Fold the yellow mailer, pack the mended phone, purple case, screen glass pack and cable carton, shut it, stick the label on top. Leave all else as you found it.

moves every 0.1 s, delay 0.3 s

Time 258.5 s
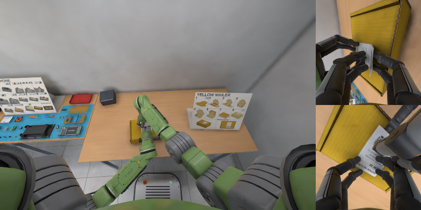C555 R479695343500600500434500425034t519475646i518525647m482525646r482477646e523621281 L482692327489571570510571430014t518516647i518486646m482493644r482515647e437637227 E500555

Rr500490503 Lt500490497i500512495m500507497r500486495
Ri500514502r500490503 L501497496
L501494492i500504499m500503499
Rr500489503 L502491487500502499500t500496499i500499502m500501501r500492497
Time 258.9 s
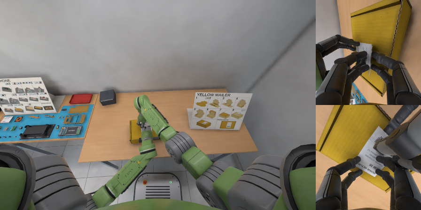C555 R479695343500600500434500425035t519475646i518526647m482525646r482477646e523621281 L482692327489570570511571430005t518513646i518492644m482497643r482513646e438637227 E500555

Rm500499500 L503490482501504499500t500498499i500497502m500499501r500494497
Rm500500501r500493502 L502489477500506500500t500499500i500497502m500498502r500497499
Rt500503499i500492499m500495499r500505499 L500487474500507500500t501500500i500496501m500497501r500498498
Rt500507498i500483497m500490497r500512497 L497484472500507500500t500499500i500497501m500498501r500497499
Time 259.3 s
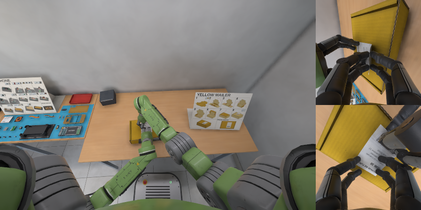C555 R479695343499600500434500425042t519475646i518533647m482526646r482475647e523622280 L482690324490571570510571430000t518511646i518495644m482496644r482511646e436637226 E500555

Rt500509498i500479496m500487496r500516497 L493483472500507500500i500498501e470487485
Ri500483497r500515497e501504498 L494488481499505500500t500502501i500496502m500493502r500503502e479493490
Rt500494502i500501502m500508502r500497502 L497495492r500503501
Rt500491503i500507503 Li500497501m500494501
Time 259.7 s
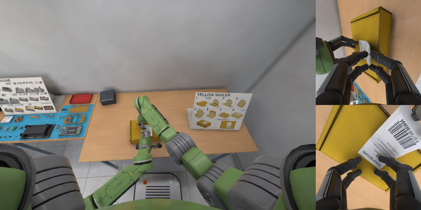C555 R479695343499600501434501425032t519480645i518528646m482519645r482475645e524622281 L482684314497570571503571430003t518510646i518491645m482494645r482510645e427632221 E500555

Rt500490503i500510504 Lt500501500i500498500
Rt500490503i500511503m500509502r500489503 Lr500501500
Rt500490503i500511503m500508502r500489503
Rt500489503i500512503m500508502r500488503
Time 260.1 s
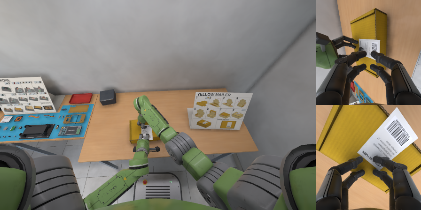C555 R479695343500600501434501425022t518480645i518519645m482519645r482482644e524621281 L481681310499571571501571429009t518512647i518488647m482488647r482512647e422630219 E500555

Rt500489503i500512503m500508502r500488503 L501501501
Rt500489503i500511503m500508503r500488504
Ri500511503
Rt500491502r500490503
